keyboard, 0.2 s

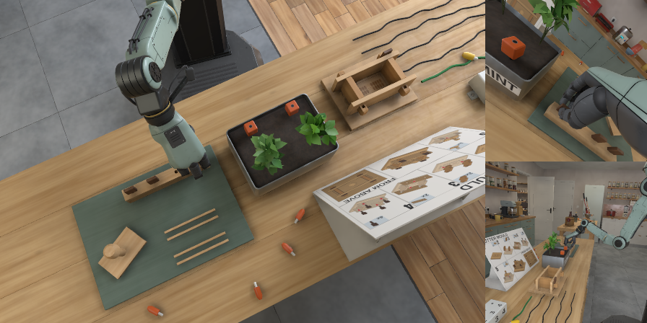R -149 829 255, 0 100 0, 50 0 -86, 3, tips 21 49 146, 28 72 149, 5 69 147, -13 48 80. Camera 904, -4 96 28, 100 4 0

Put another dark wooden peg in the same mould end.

> r12 x3
